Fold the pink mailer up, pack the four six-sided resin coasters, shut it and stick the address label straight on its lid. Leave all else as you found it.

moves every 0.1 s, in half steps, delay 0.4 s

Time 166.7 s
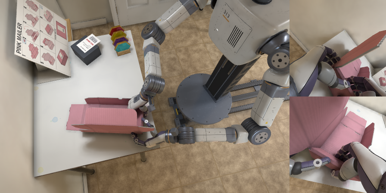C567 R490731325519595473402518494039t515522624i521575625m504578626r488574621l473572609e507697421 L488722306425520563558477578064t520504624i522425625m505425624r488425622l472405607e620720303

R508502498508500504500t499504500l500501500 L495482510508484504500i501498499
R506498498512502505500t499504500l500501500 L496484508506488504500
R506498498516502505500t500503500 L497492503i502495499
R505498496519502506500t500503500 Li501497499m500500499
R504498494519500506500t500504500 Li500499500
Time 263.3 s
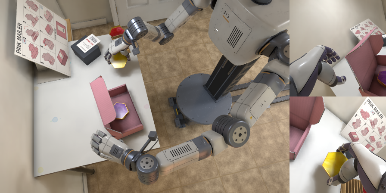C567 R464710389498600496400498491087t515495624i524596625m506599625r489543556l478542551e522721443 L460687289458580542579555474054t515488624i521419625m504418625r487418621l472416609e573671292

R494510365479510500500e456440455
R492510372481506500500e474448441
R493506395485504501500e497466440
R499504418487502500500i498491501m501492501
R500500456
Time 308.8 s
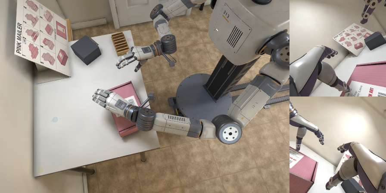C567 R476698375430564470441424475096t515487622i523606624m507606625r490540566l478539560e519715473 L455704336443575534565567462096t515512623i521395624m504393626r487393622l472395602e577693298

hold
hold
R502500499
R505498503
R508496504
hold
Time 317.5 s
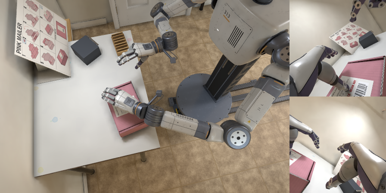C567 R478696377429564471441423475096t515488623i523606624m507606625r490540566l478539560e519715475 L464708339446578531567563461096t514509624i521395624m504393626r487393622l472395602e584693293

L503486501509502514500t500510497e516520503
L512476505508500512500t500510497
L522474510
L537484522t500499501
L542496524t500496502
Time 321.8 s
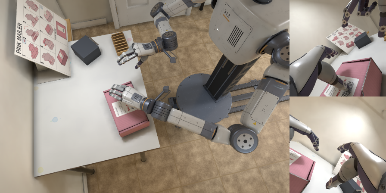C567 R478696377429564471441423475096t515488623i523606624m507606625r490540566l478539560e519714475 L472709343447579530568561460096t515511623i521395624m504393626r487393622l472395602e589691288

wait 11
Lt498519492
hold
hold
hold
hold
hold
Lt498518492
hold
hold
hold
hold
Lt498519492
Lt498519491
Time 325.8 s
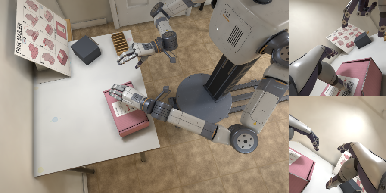C567 R478696377429564471441423475096t515488623i523606624m507606625r490540566l478539560e519714475 L472708343447579531568562460096t515514622i521395624m504393626r487393622l472395602e589691288

L584456397499502498500
L589476393501500504500
L576484410504498505500t500498501
L557484435503498503500
L529490467501500502500
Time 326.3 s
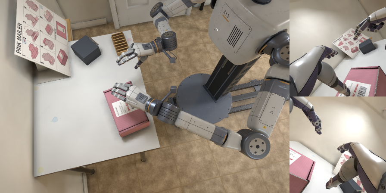C567 R477697377429564470441424475096t515488623i523606624m507606625r490540566l478539560e519714475 L479691335445577533566564461096t515517621i521395624m504393626r487393622l472395602e597683281

L509498489
hold
hold
hold
hold
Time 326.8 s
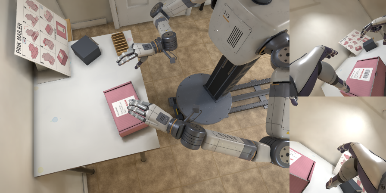C567 R477696377429564471441423475096t515488623i523606624m507606625r490540566l478539560e519715475 L496686315442574534564567463096t515513623i521395624m504393626r487393622l472395602e616684275

hold
hold
hold
hold
hold
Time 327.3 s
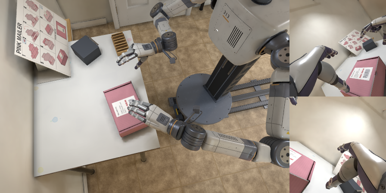C567 R477697377429564471441424475096t515488623i523606624m507606625r490540566l478539560e519715475 L496686315443574534564567462096t515512623i521395624m504393626r487393622l472395602e616684276

hold
hold
hold
hold
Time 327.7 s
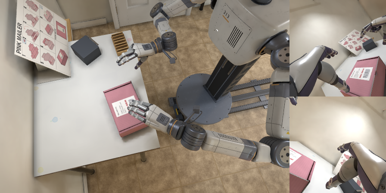C567 R477697377429564471441424475096t515488623i523606624m507606625r490540566l478539560e519715475 L496686315443574534564567462096t515512623i521395624m504393626r487393622l472395602e616684276

hold
hold
hold
hold
hold
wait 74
done
